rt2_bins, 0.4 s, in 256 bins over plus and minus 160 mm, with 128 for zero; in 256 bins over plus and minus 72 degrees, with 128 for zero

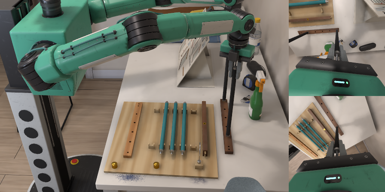R 738 -78 1066, 0 1 -100, 91 -41 0, 15. L 739 172 1067, 0 0 -100, 25 97 0, 15. Base. Camera 580 -1228 1757, -13 81 -57, 99 12 -5

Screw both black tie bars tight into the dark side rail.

0 128 128 128 128 128 193 185 128 128 128 128 129 192 185 128 128 128
